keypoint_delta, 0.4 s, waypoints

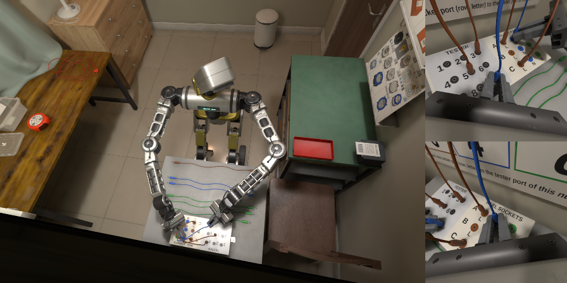R -256 1204 112, 40 64 -65, -85 0 -53, 10. L -117 1205 168, -60 64 -47, -62 0 79, 11. Base. Camera 1265, -8 88 46, 100 9 0

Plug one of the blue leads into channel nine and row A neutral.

R500498500512502510487502494 L500499501492501512510501488 B500500500
